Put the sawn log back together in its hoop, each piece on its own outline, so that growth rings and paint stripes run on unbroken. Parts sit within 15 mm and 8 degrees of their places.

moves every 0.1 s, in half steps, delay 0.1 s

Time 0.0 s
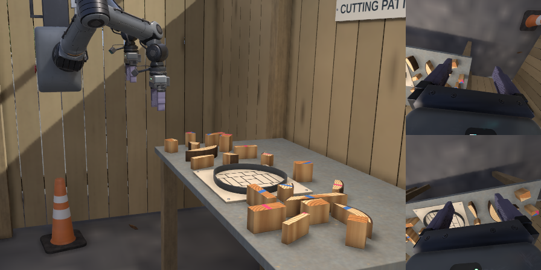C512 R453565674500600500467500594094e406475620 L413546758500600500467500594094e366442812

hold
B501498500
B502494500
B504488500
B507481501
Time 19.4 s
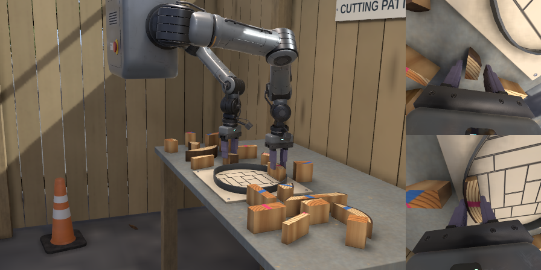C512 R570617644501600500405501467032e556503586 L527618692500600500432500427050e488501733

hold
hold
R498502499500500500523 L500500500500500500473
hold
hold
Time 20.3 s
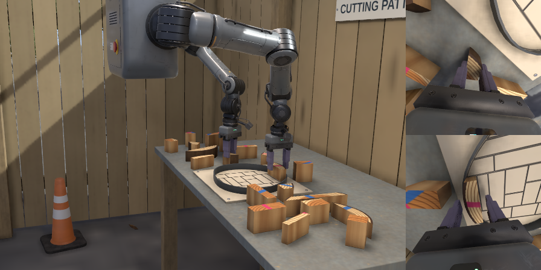C512 R570617644501600500405501467055e556503586 L527618692500600500432500427029e488501733

R500500500
R500494500e500488507 L500494500500500500492
R500482500e503480499 L501484498
R502462501 L506460492500496500500
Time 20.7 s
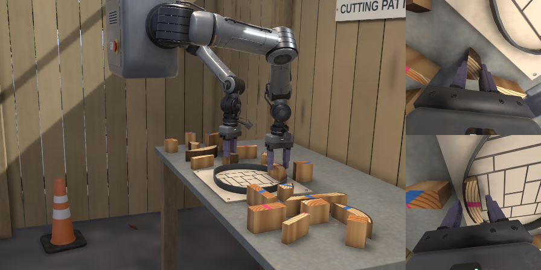C512 R570615644501600500406501467055e557501586 L527617692500600500432500427029e488500733

R501442498 L513430477499490502500
R504442491 L529418457500478500500
R511466476 L545430431502466501500
R518486449 L555454405501458503500e567488434
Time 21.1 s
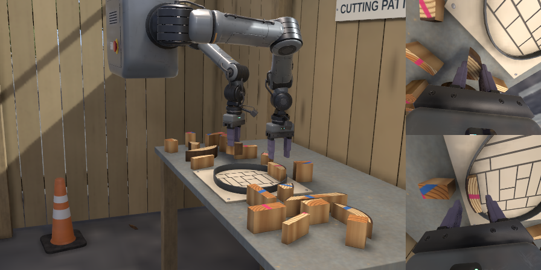C512 R571605642501600500405501467055e559494581 L533601682500600500445500417029e493493730

R528496420498498499500 L563480393500452500500
R538498398e521482420 L568496389501448498500
R540500385499498502500e517482408 L567502388500448500500
R545500378 L568500387500448500500
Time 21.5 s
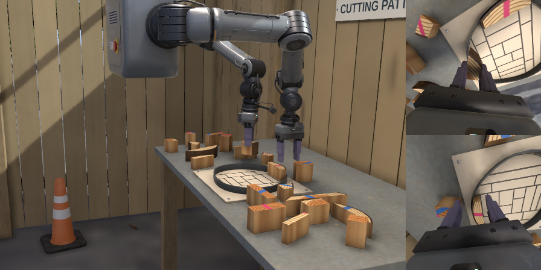C512 R579604621501600500406501466055e563490564 L548599658499600500480500402029e508497710

R545500378502498501500e503500389 L567500388500448500500
R545500378 L566500393499450497500
R543500377500498500500e490504398 L563502398499452497500
R545500378e485506405 L549508417500460500500
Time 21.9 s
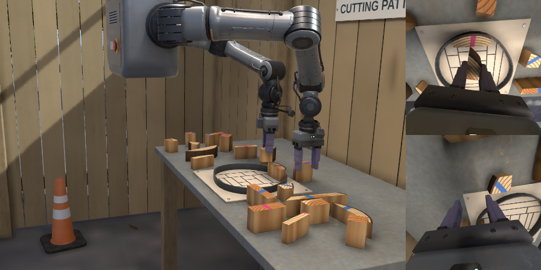C512 R587604597501600500406501465055e563489545 L560599637500600500514500401029e515501691

R543500377e480508412 L536512440500472500500
R542500378500498500500e478508419 L523512467501482498500
R546500379e479504432 L512506486
R545502381e479506442 L504504498500498500500
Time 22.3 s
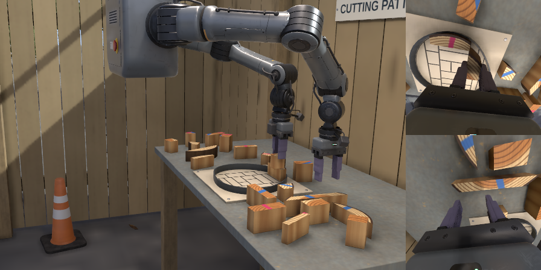C512 R597604569501600500407501464055e559490525 L567601625500600500533500406029e517504671

R543502384500498500500e477514448
R539508393
R531518412
R521518441
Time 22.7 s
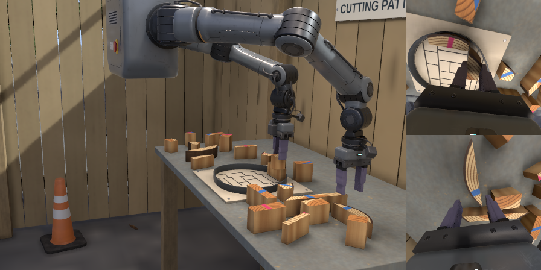C512 R607606543500600500407500463055e553494513 L568601625500600500533500406029e517505670

R513512467
R505504486497500501500
hold
R502500501
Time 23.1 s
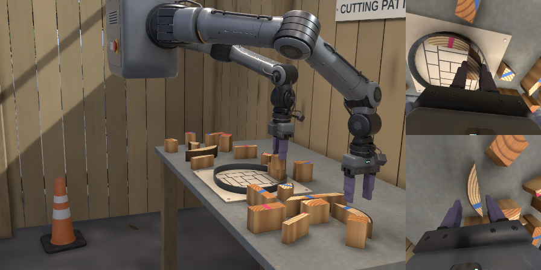C512 R609608538500600499407500463055e553495513 L568601625500600500533500406029e517505670

hold
R500500500
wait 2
R500510500 L500506500
R500522500 L500514500498500499500
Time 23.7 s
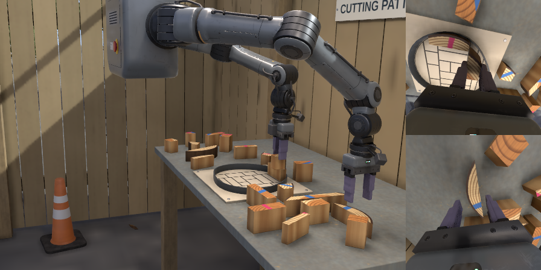C512 R609608538500600499407500463055e553495514 L568602625500600500533500406029e517505670

R497532501 L500522500
R500536500 L500528500
R501536498 L500532500
R500532500 L500534500
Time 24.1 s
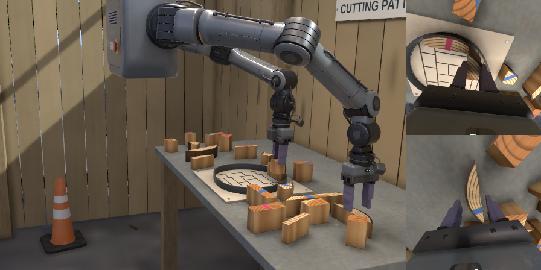C512 R609616538500600499407500463055e554500517 L568608625500600499533499406029e516509669

R499522502 L502534501
R500512500503500499500 L502534501
L504526501
R500502500500500500500 L503518502
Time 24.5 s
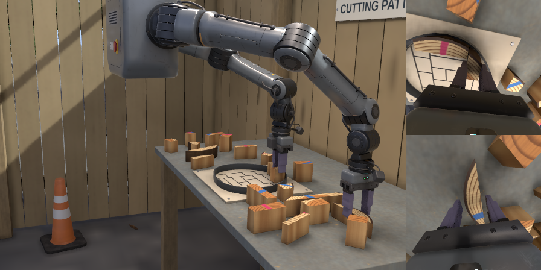C512 R608619538500600500407500463055e554502517 L568615625500600499533499406029e515513665

L502510501
R500500500 L500506500
hold
L500502500
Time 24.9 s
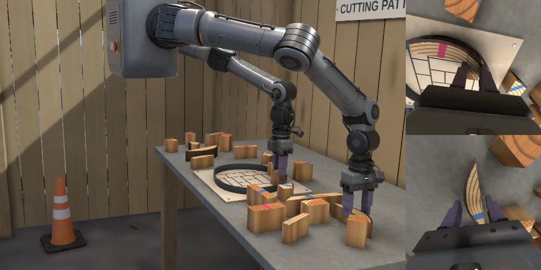C512 R609619538500600500407500463055e554502518 L568616626500600500533500406029e515514664

hold
hold
R500500500500500500473 L500502500500500500510
L500502500500500500508
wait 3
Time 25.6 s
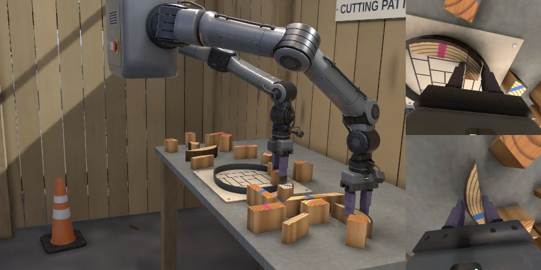C512 R609619538500600500407500463035e554502518 L568616625500600500533500406038e515514664

hold
R500494500500500500492 L500492500
R500484500 L500480500
R500460500 L502468504500502500500
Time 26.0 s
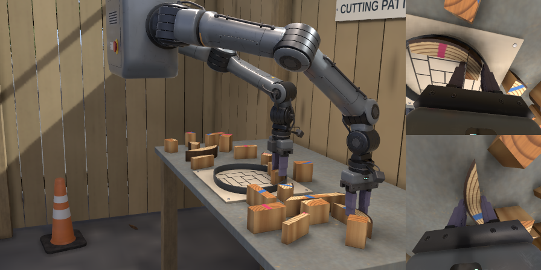C512 R608619538500600500407500463035e554501517 L568615626500600500533500406037e515513665

R502428501e493452476 L502458508500504500500
R499414502500502500500 L499464526500512500500
R494420505500504500500 L500482553500526500500
R481444521500514500500 L497496583500538500500
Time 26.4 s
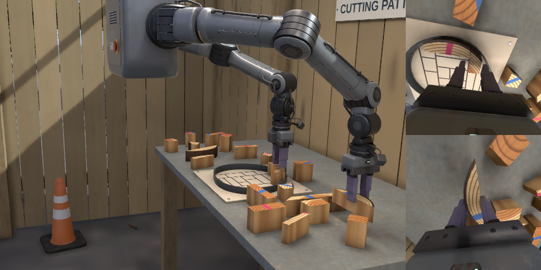C512 R608603538501600500407501464035e552491510 L568608630501600500526499403037e517508675

R465474541499528502500 L497500607500550500500
R445494562501542503500 L497500624500558500500
R427500578502554501500 L496500630500560500500
R416500588500564500500e500508500 L496500630500562500500
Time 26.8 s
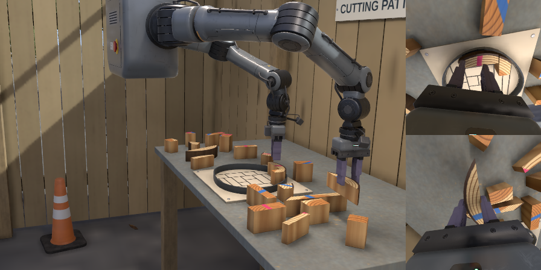C512 R599598549500600500401500488035e550491508 L568607654501600500487500401037e514502694

R412502593500568500500e508506513 L496500630500562500500e480464569
R413500598500568500500e517510528 L497500624500558500500
R412500597502570501500e520516535 L499500611500554500500
R411500594502570501500e523520545 L498502588502544501500e481498535
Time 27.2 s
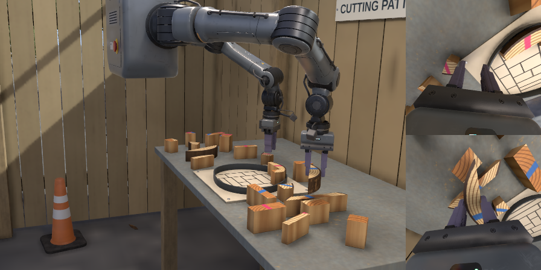C512 R579598570501600499408501538035e553493513 L567607682500600499445500417037e509495707

R411500594502570501500e525522556 L498498559502528501500e486502524
R414504594502568501500e527526567 L499500533500516500500e494500513
R416514591502566501500e526532576 L503500514e497500505
R427526578500558500500e521534575 L501500503
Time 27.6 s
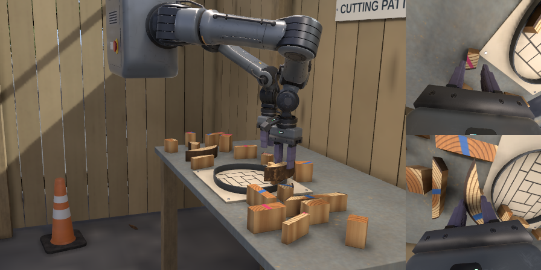C512 R562598588501600500434501575035e557497523 L567607693500600499430500429037e507496711

R445538559500546500500 L498500499502500501500
R466540540502530501500
R482532519502516501500
R494518505
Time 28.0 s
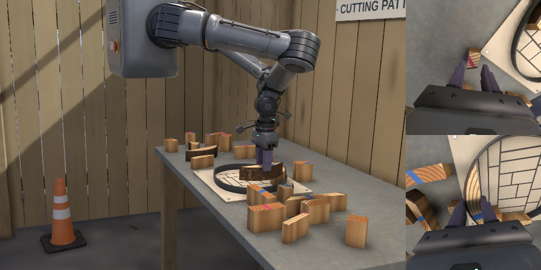C512 R549606602501600500464500593035e560505537 L566607694500600500429500429037e507496711

R500508500
hold
hold
hold
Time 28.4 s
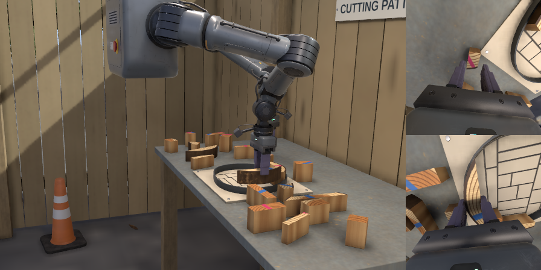C512 R548608603500600500467500594035e560507538 L567607694500600500429500429037e508496711

hold
R502506501498500499500 L500510500500500500513
R501514503 L500518500
R499522502 L500514500
R500526500
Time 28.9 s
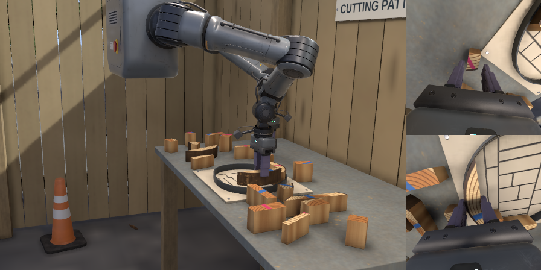C512 R549611603501600499467501594035e560509539 L567610694500600500429500429050e508498710

R501522498
R501516498
R501514496
R501514496 L500502500
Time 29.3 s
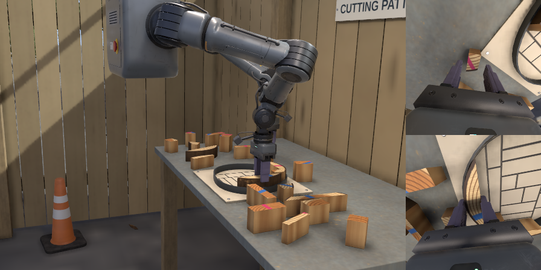C512 R549616603501600499467501594035e559511539 L567610694500600500429500429050e508498710

R499510497 L499518502
R500506500 L500532500
L501536498
L501532498e496534492
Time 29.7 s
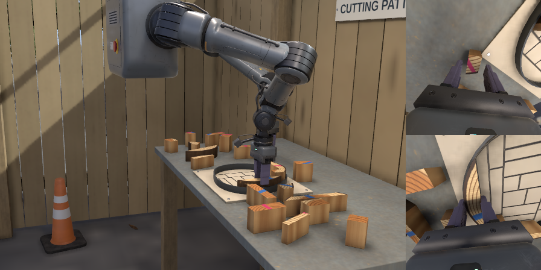C512 R549617603500600499466501594035e559512539 L567616694499600500429500429050e508502708

L499522502
L499514502
hold
hold
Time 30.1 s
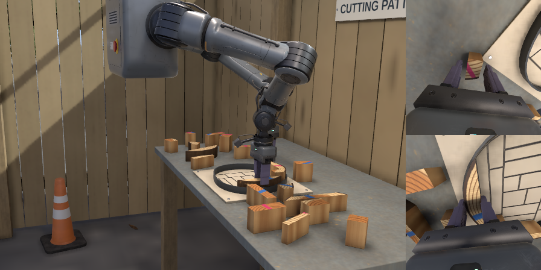C512 R549617603500600500466501594035e559512539 L567619694500600500429500429050e508506707

hold
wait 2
R500502500498500499510 L500500500500500500473
R500502500498500499508
R500502500500500500500
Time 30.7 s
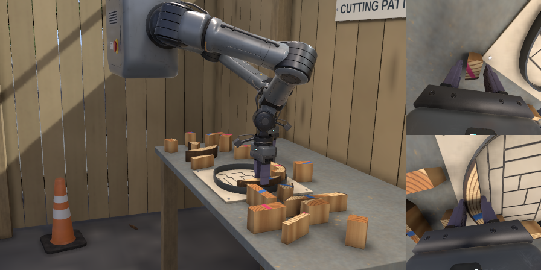C512 R549617603500600499466501594035e559512540 L567619694500600500429500429050e508506707

L500500500
hold
hold
R500494500 L500494500
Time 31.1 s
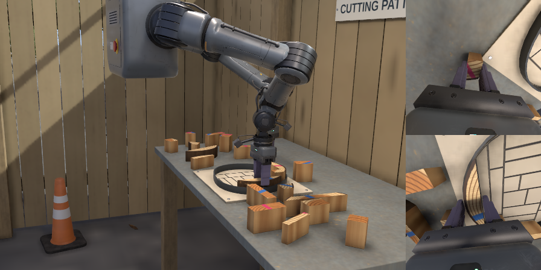C512 R549617603500600499466501594043e559512539 L567619694500600500429500429029e508506707

R500482500 L500482500499500497492
R504462498 L498462499501498498500
R506444495e507462486 L495438494500496500500
R518450481 L490438476499492502500
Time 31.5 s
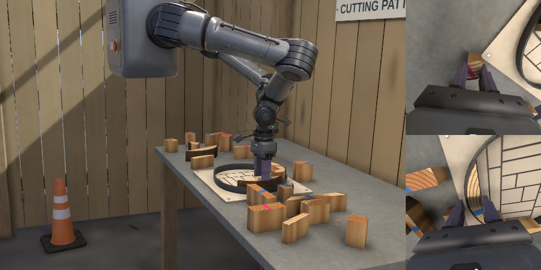C512 R549610602501600499466501594043e560508537 L566611693501600500430501428029e507500711

R536472462500502500500 L478460454499482502500
R555490438 L461484425499472502500
R571498420500504500500 L451496401500464500500
R584498409500504500500e476480428 L445500390500458500500
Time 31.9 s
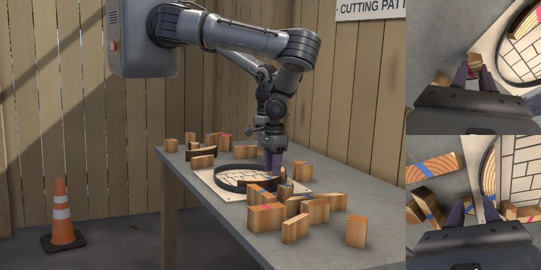C512 R561606590501600499468501595043e557503525 L559605678500600500446500416029e506498713

R587498404500504500500e476474435 L443500386500456500500
R584500409500504500500 L442502383499454502500
R575500418 L442500383499454502500
R558500436500502500500 L441500384500454500500
